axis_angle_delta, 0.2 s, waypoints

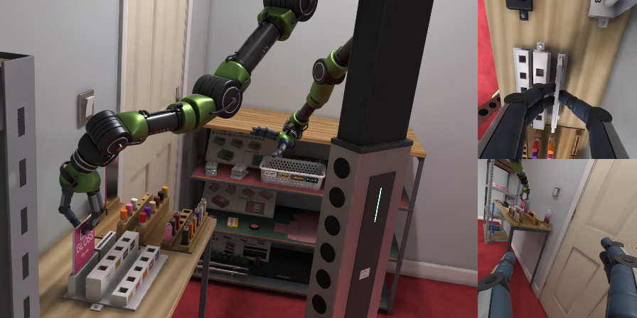R 469 -90 114, -3 100 1, 90 2 43, 126, tips 0 -75 146, 12 74 147, -12 74 147. L -12 865 153, -5 -4 -100, 72 69 -6, 0, tips 0 8 145, 12 -9 146, -12 -9 146. Base. Camera -1071 1295 705, 74 -60 -31, -61 -79 10

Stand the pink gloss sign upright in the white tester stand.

right position: 0.0 0.0 0.0; rotation: -0.53 0.03 0.85 0.4; index: 0.0 0.0 0.0; middle: 0.0 0.0 0.0
left position: 0.0 0.0 -0.1; rotation: -0.68 -0.19 -0.70 0.6; gripper: 0.3; thumb: 0.0 0.2 0.0; index: 0.0 -0.2 0.0; middle: 0.0 -0.2 0.0
base: 0.0 0.0 0.0
